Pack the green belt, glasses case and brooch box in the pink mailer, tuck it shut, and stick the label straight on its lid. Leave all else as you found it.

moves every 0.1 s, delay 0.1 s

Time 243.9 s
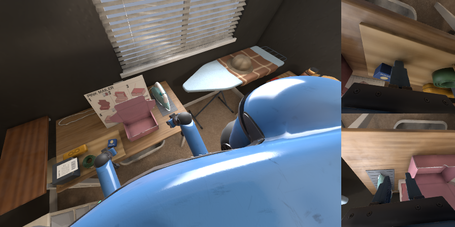C559 R499678340468587539423500436036e551649249 L393709296471586541419500442000e455650206

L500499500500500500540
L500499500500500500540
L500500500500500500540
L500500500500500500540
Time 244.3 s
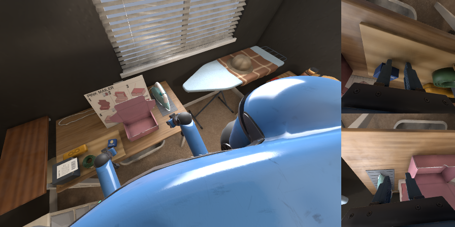C559 R499678340468587539423500436036e551649249 L393709296471586541419500442039e455650206

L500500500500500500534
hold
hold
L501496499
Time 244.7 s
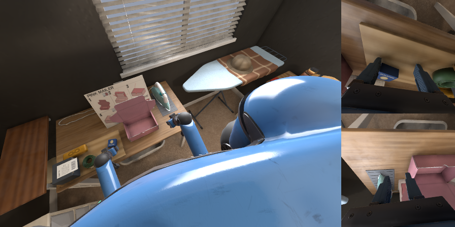C559 R499678340468587539423500436036e552649249 L393709296471586541419500442080e455650206

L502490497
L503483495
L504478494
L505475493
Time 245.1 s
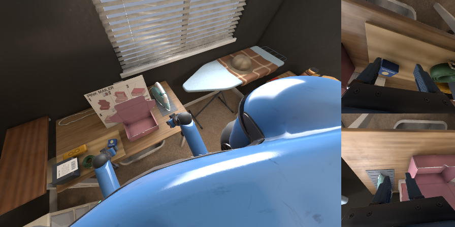C559 R499678340468587539423500436036e552649249 L394704294471586541419500442080e456650204

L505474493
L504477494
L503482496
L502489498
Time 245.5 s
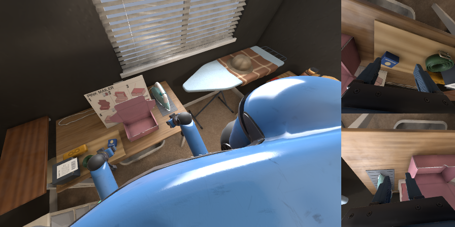C559 R499678340468587539423500436036e551649249 L396693292471586541419500442080e458649202

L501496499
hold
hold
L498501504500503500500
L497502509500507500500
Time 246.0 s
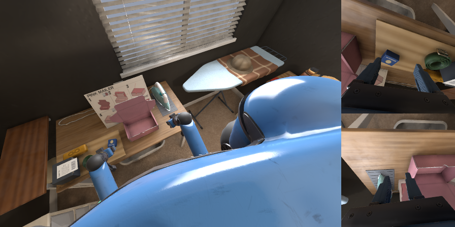C559 R499678340468587539423500436036e552649249 L396691291471586541419500442080e458649201

L496503515500511500500
L495504519500515500500
L494504521500517500500
L493505522500517500500
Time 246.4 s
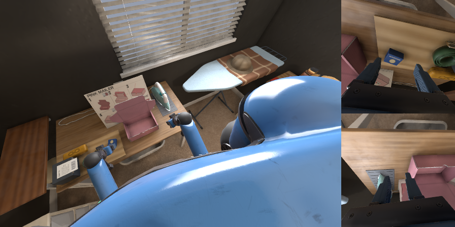C559 R499678340468587539423500436036e551649249 L395693297478586545410500456080e455650207

L494510522500516500500
L495515521500514500500
L496521516500509500500
L498525511
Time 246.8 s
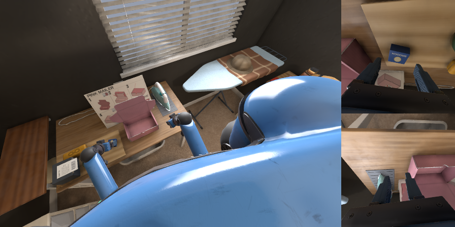C559 R499678340468587539423500436036e552649249 L392698307489586549402500479080e448651216

L499521508
L499515505500500500460
L499511503500500500460
L500509503500500500460
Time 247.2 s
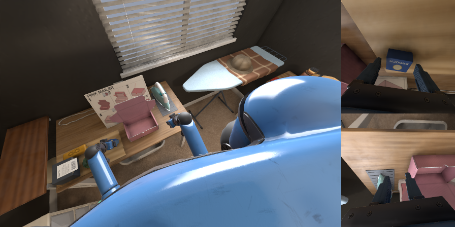C559 R499678340468587539423500436036e552649249 L391707311491587549402500482080e446651219

L500506502
L500502500500500500460
L500500499500500500460
L501500499500500500490
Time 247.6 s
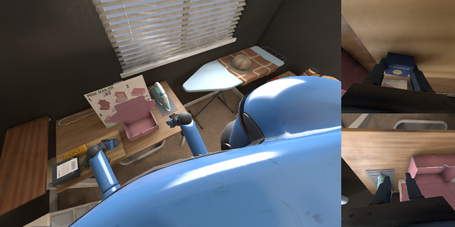C559 R499678340468587539423500436036e552649249 L391709312491586549402500482055e445651220

L500501500500500500490
L500501500500500500490
L500501500500500500490
R500500500
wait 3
L500492500
L501482500
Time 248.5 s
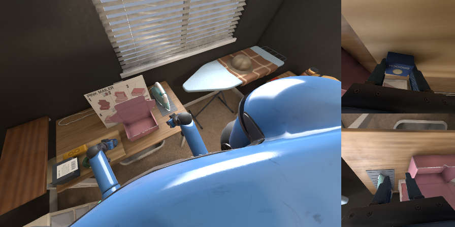C559 R499678340468587539423500436036e551649249 L391709312491587549402500482053e445651220

L504471503500499500500
L509465508500498500500
L520468516500495500500
L531474524500493500500
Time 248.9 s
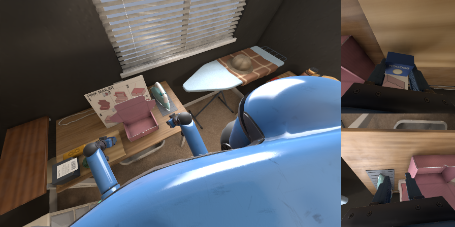C559 R499678340468587539423500436036e552649249 L393698313490586549402500480053e446651220

L536480529500492500500
L537484531500492499500
L538489531501492499500
L539494530501491500500
